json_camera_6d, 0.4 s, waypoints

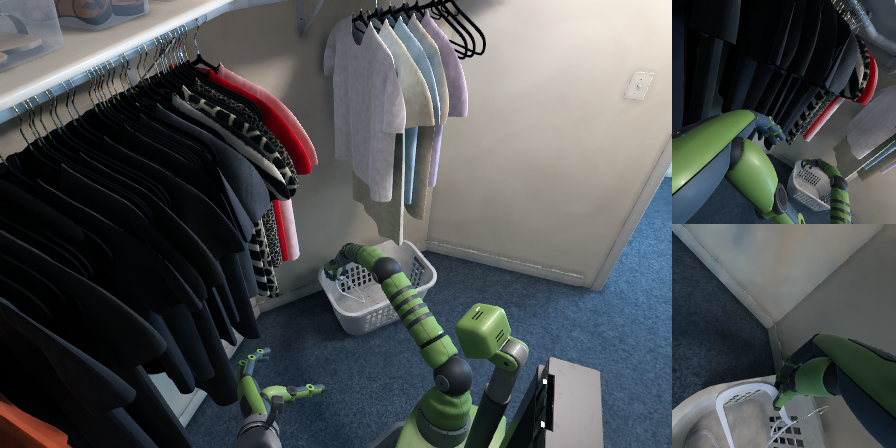R 5 264 2044, 21 61 76, -95 -6 31, 0, tips 13 35 146, 23 47 144, 7 50 144. L -88 290 827, 50 -8 86, 83 32 -45, 118, tips 15 27 141, 23 -110 144, 6 -110 144. Camera 1948, -5 -75 -66
{"right": {"position": [0.005, 0.264, 2.044], "rotation": [-0.239, 0.788, -0.568, -0.948, -0.063, 0.312], "gripper": 0.000, "thumb": [0.013, 0.035, 0.146], "index": [0.023, 0.047, 0.144], "middle": [0.007, 0.050, 0.144]}, "left": {"position": [-0.088, 0.290, 0.827], "rotation": [0.234, -0.945, -0.228, 0.833, 0.316, -0.453], "gripper": 0.118, "thumb": [0.015, 0.027, 0.141], "index": [0.023, -0.110, 0.144], "middle": [0.006, -0.110, 0.144]}}

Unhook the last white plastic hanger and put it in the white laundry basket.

{"right": {"position": [0.056, 0.328, 2.123], "rotation": [-0.209, 0.843, -0.495, -0.899, 0.034, 0.438], "gripper": 0.000, "thumb": [0.020, 0.057, 0.143], "index": [0.020, 0.034, 0.137], "middle": [0.006, 0.042, 0.140]}, "left": {"position": [-0.088, 0.290, 0.827], "rotation": [0.235, -0.945, -0.228, 0.833, 0.317, -0.453], "gripper": 0.118, "thumb": [0.015, 0.027, 0.141], "index": [0.023, -0.110, 0.144], "middle": [0.006, -0.110, 0.144]}}
